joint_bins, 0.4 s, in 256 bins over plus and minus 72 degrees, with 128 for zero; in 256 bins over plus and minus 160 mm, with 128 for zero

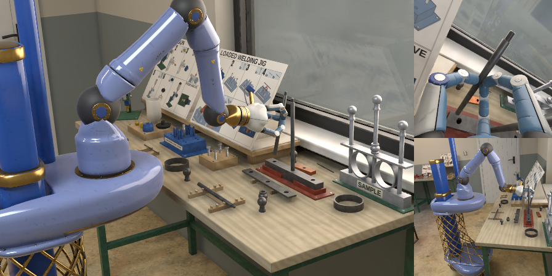R joints 11 43 15 127 0 -64 80, 654 20 164, 97 3 -25, 3 -100 0, 5, tips 0 -17 132, 6 5 133, -5 5 132. Torso joints 526. Base. Camera -398 -1481 710, 44 84 -31, 88 -47 -5

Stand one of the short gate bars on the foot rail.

130 126 128 126 129 137 130 4 128 128 128 128 128 128 128 128 128 128 128 128 128
